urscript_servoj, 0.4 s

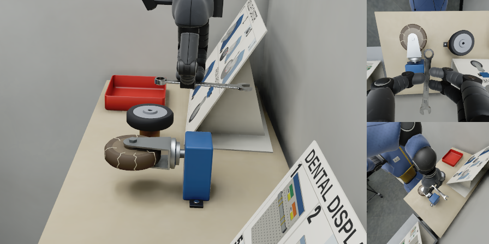R joints 141 24 -119 105 -71 43 82, 697 -79 195, 0 4 -100, 11 99 4, 5, tips 0 -16 159, 15 12 161, -15 12 161. Torso joints 443. Base. Camera 655 -966 494, 4 92 -39, 100 -2 4
servoj([2.4593, 0.4268, -2.0832, 1.8274, -1.2374, 0.7477, 1.4377])
rq_move(246)
set_thumb([0.000, -0.016, 0.159])
set_index([0.015, 0.012, 0.161])
set_middle([-0.015, 0.012, 0.161])
set_torso([0.443])
set_base([0.000, 0.000, 0.0000])

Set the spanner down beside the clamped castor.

servoj([2.3138, 0.3872, -2.0238, 1.7955, -1.2235, 0.5946, 2.0864])
rq_move(255)
set_thumb([0.000, -0.012, 0.156])
set_index([0.015, 0.008, 0.158])
set_middle([-0.015, 0.008, 0.159])
